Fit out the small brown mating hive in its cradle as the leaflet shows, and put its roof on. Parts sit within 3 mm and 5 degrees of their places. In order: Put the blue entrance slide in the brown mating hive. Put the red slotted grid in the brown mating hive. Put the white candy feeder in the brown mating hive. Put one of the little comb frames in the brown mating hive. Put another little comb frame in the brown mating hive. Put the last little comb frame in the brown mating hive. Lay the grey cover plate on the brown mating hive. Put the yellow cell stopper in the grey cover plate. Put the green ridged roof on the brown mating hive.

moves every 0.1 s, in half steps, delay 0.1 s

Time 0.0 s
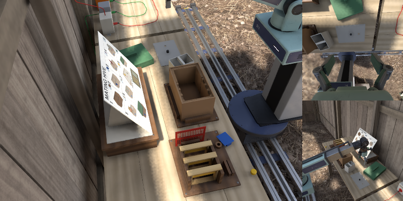C549 R506668564500600500481500598096e530620562

hold
R502502493
R507504483
R515510460
R526516434500500500460
R535524404500498500460
R543528383503498500460
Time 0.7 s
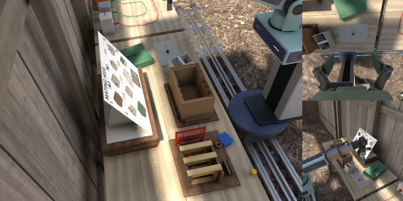C549 R509669558500600500481500598096e532621557

R548532371503496500500
R552534366503496500460
R552534366503494500460
R552532366504494502460
R552532366504494502467
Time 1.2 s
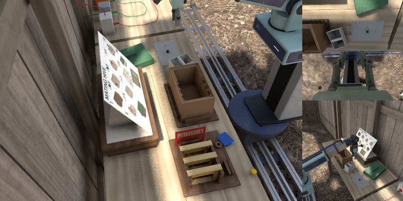C549 R519676530500600503478497598033e542627533

R552532366504492502500
R550534364506492500500
R550534364507492502500
R550534364507492502500
R552532366505492503500
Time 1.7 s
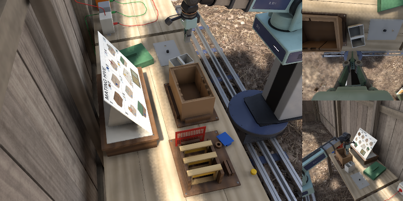C549 R530683500498600508473492596000e553634505

R552532366504492502500
R552532366504492502500
R550534364506492500500
R550534364507490502500
R550532364505492503500
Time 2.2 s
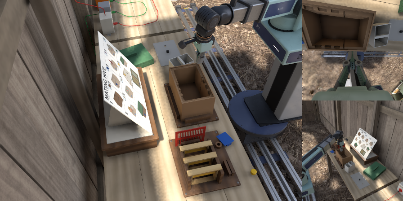C549 R542691470496599513467486594000e563640478

R552532366505492503500
R552532366504492502500
R552534366504492502500
R550534364504492502500
R550534364505492503500
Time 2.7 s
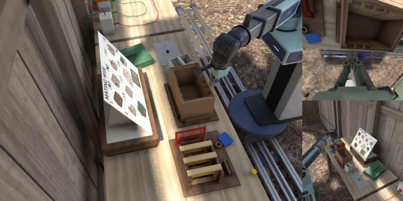C549 R553698441493598518462481590000e573646449

R550536367507492502500
R550540367505492503500
R548546371504492502500
R547556372
R542568382503496500500
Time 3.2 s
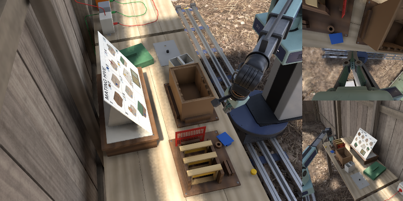C549 R564707411489597522457476587000e583654420

R537584394
R526594424501498501500
R514600455
R504586483
R499564499499498499500
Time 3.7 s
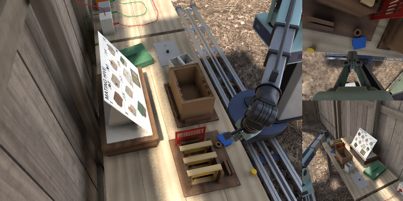C549 R571725390488596524455473585000e589670400

R498536504
hold
hold
hold
R497510503
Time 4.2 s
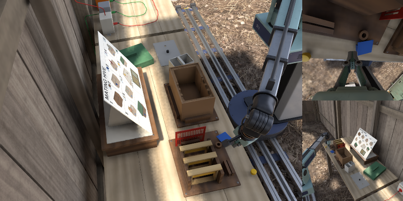C549 R571734390488597523454474585000e588677400

R496520504
R493530507
R491532508
R493530507
R495522507
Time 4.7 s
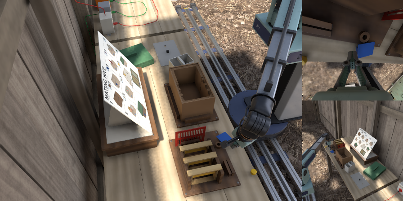C549 R570738391488597523454474585000e588681401

R497512511
R496504520499502501500
R495500531
R496500538
R496500541
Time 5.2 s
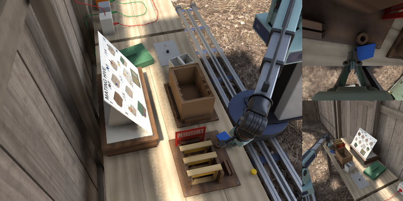C549 R569741395488597523455474586000e587684404

R495500542
R495500542
R495500542
R496500538
R497500530
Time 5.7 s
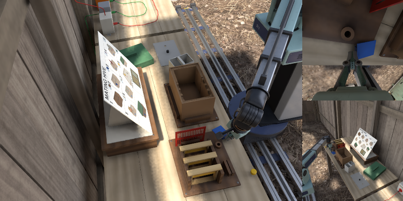C549 R568741404488597522455475586000e587683413

R498500518
hold
hold
hold
hold
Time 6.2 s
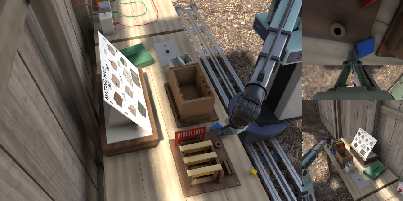C549 R567741408488597522455474586000e586683417

R501498499
R503488495
R505476490500502500540
R502464487499512499540
R502458487496528498540
R498462491493550498540
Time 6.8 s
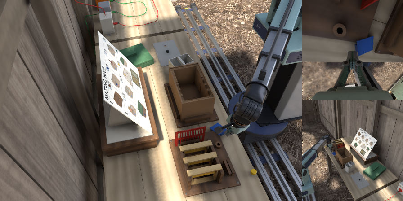C549 R568736406489597522459475587006e586680416

R496472498490568498540
R493478504487578498525
R493482507486582499500
R491484508486582502500
R491486508486584505500
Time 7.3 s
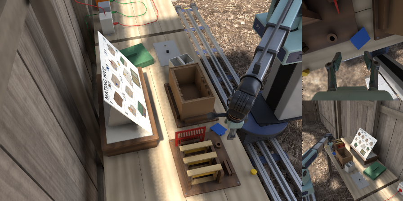C549 R567730406501599517509483598064e580674417

R490486509486584505500
R491486508487582506500
R488486508488580508500
R487488509491578508500
R485496510491566508500
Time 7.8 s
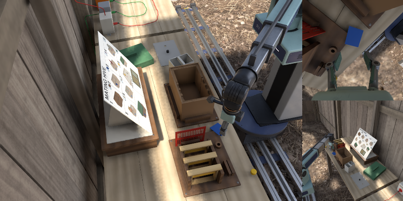C549 R564727408503600505566494575064e577671425

R488508511495552507500
R493520507497530505500
R496528504
R499522501
R500512500500500500500
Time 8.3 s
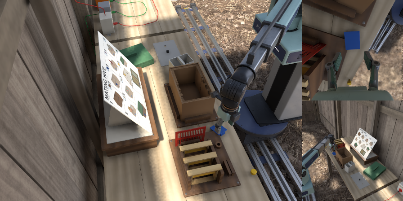C549 R562730410500600502585499553064e577672429

hold
R500500500
hold
R500500500
R500510500499498499500
R500520503496498498500
R500534503495498497500
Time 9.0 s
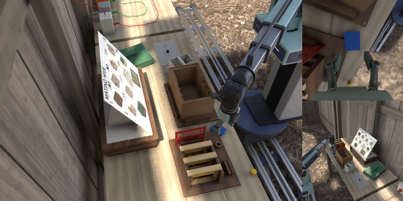C549 R562732410500600501585499553064e577674429

R500542503496498498500
R499538501
R499528501
R500516500
hold
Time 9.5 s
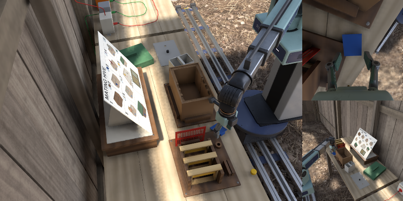C549 R562739410501600499584499554064e576680431

hold
R500498500499500499478
hold
hold
hold
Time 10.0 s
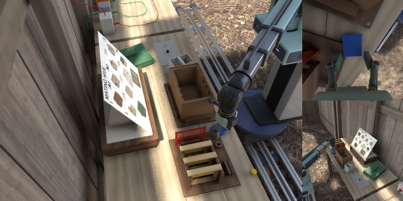C549 R562740410502600499584499554056e576681431

hold
hold
hold
R500500500500500500490
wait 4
R500490500
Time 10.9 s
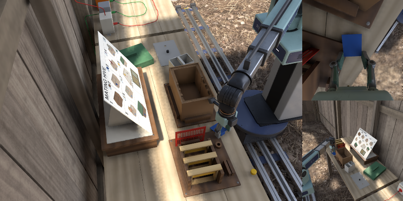C549 R562740410502600499584499554049e576681431

R500474500
R499446501
R498420504496500498500
R494390508490500495500
R493372517485500489500
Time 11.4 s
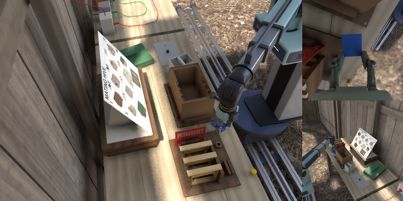C549 R562729410502600497584499554049e576674432

R487364528475500484500
R485368540467500478500
R480378558462500475500
R476390572459500472500
R471408588456504472500
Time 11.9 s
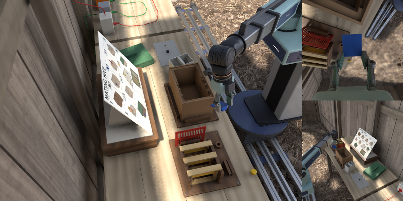C549 R559701419516596476584500554049e568651447

R466424600456508472500
R463442611455512473500
R462456617455514473500
R461472621455518476500
R461484621455520476500
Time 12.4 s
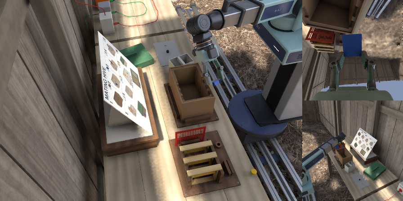C549 R551686442531577445588500548049e556646482

R459494622454520479500
R460500624453520480500
R459502625454520482500
R460506624454520482500
R459510625457520485500
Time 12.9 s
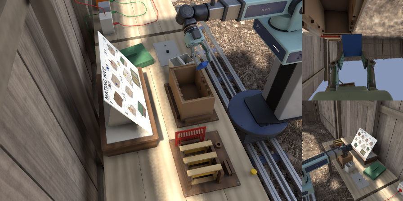C549 R542685469530547417594500534049e550658519

R460520627460520488500
R462536620468518491500
R466556603476514494500
R477572564485508498500
R489580526492504500500
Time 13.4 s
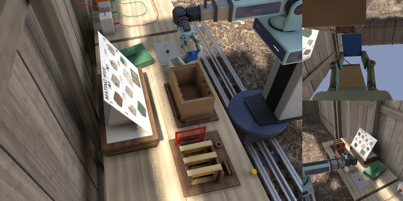C549 R534692495521521404598500521049e548676548

R497568500
R501550489
R502526490
hold
hold
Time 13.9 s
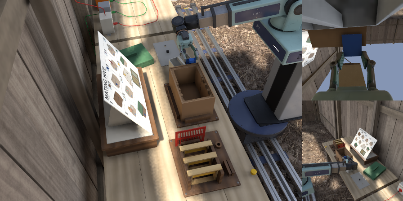C549 R533704495520519404598500520049e547689551

R500500500
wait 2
R499506499
R499510496
R497514494
R500512494500500500513
R500508497
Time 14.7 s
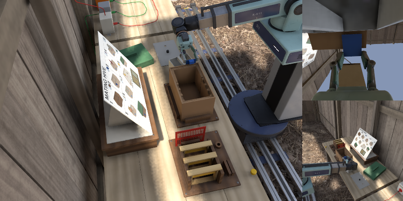C549 R533706495520519404598500520049e547690550

hold
R500502500
R500502500501500499500
R500500500506500500500
R499498499511500501500
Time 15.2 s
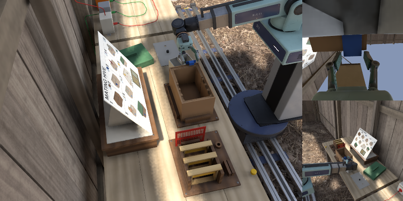C549 R533707494520519404598500520062e547691550

R500496497522500504500
R502496496534500508500
R503494495548500511500
R502494493556500512500
R500494492564500512500
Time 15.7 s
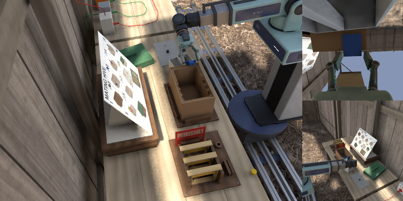C549 R533706494519538409598500520062e548682547

R500496492566500514500
R502498490566500514500
R502498490566500514500
R502500490566500514500
R502500490566500514500
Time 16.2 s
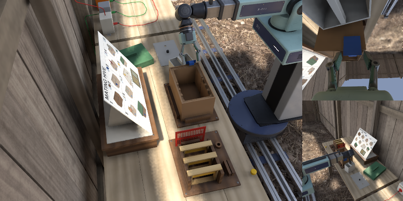C549 R534705492513578438598499520062e551663532

R503502489566500514500
R501502489564502512500
R501502489559502512500
R500504492549500510500
R500504494536500508500
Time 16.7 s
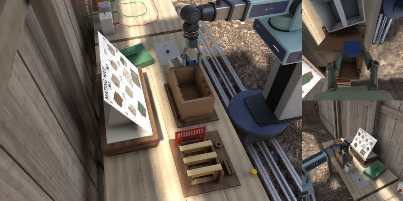C549 R534706489504598482598499519062e555653509

R500502497522500504460
R501500499511500503460
R500500500504500502460
hold
R500500500500500500465
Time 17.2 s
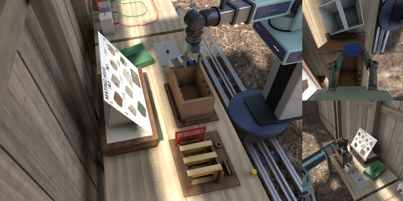C549 R534706488500600500598500519051e556653500

hold
hold
hold
R498492504
R500480508500498500490
R501454516500494500500
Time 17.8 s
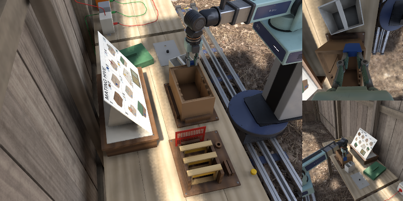C549 R534706488500600500598500519023e556652500

R505434514500488500500
R518426500500472500500
R535430479501458499500
R548446457501442499500
R554464444500434500500
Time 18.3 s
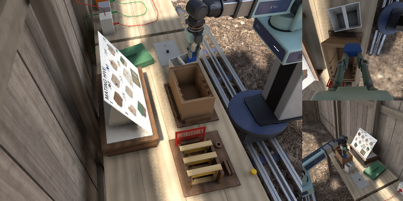C549 R537693489500600500594500533023e559642500

R556482439499428499500
R556492437499426499500
R556500437499426499500
R556504434499426499500
R555512435499426499500
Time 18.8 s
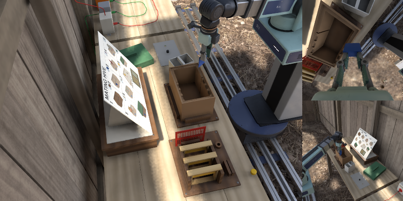C549 R549688476500600500564500577023e569638490

R549520435500426500500
R542532436500428500500
R532544437500428500500
R517564441499432499500
R503580449499438499500
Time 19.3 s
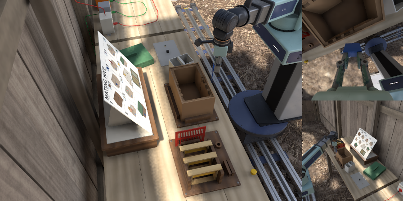C549 R559693462500600501514499599023e578642478

R486588464499454499500
R477582477499472501500
R478562490499488501500
R483542496
hold
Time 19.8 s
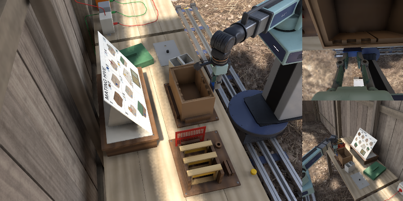C549 R557710454500600500481500598023e575656471

R496508498500500500500
hold
hold
hold
R497502500
R496502498
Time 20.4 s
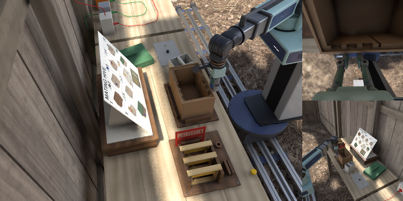C549 R556713454500600500481500598023e574658471

R496504498
hold
R500506500
R500508500
R500512500
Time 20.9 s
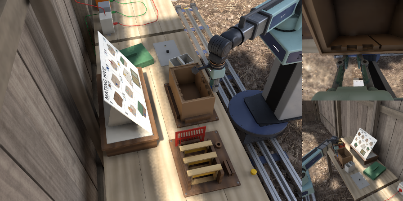C549 R556714454500600500481500598023e574659471

R500510500
R500508500
hold
hold
hold
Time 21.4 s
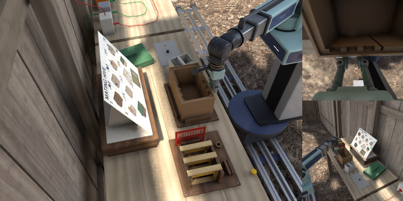C549 R556716454500600500481500598023e574661471

R500510500
R500520500
R500534500
R500542500
R500538500
R500528500
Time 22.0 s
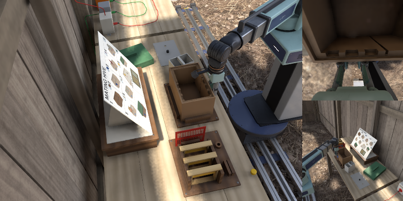C549 R556721454500600500481500598023e574665471

R500514500
hold
hold
R500502500500498500513
hold
